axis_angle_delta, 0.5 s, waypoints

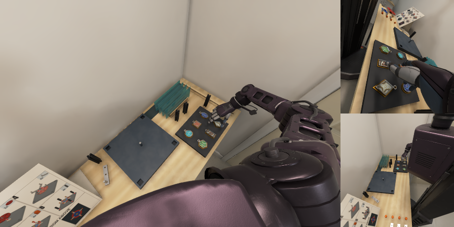R 368 -401 914, 0 0 -100, 6 100 0, 28, tips 60 60 83, 18 110 92, 2 92 106, -14 67 101, -22 47 83. Base. Camera 116 -26 1553, 50 -17 -85, -33 -95 0

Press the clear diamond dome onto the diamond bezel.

position: 0.0 0.0 0.0; gripper: 0.0; thumb: -1.6 0.7 -0.9; index: -0.4 -3.9 1.6; middle: 0.1 -2.5 -0.3; ring: 0.1 1.3 0.0; little: -1.0 3.5 0.2
base: 0.0 0.0 0.0
